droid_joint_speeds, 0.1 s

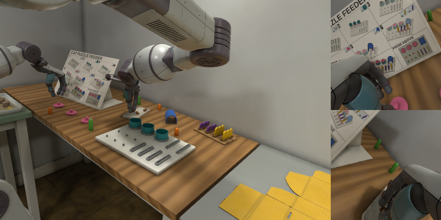R joints 78 21 -104 90 30 -52 74, 680 106 48, 3 1 -100, 93 36 3, 6, tips 22 45 153, 34 72 155, 9 71 153. L joints -2 38 12 111 35 -67 10, 535 494 81, 1 0 -100, -100 -8 -1, 22, tips 21 -37 153, 34 -79 155, 9 -80 155. Torso joints 563. Base. Camera -222 -571 473, 83 44 -35, 49 -87 8

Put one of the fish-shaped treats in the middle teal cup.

[0.08, 0.29, 0.07, 0.49, 0.01, -0.36, 0.16, 1.00, 0.000, 0.000, 0.000, 0.000, 0.000, 0.000, 0.000, 0.000, 0.000, 0.00, 0.00, -0.01, 0.00, -0.01, 0.00, 0.00, 0.82, 0.000, 0.000, 0.000, 0.000, 0.000, 0.000, 0.000, 0.000, 0.000, 0.003, 0.000, 0.000, 0.00]
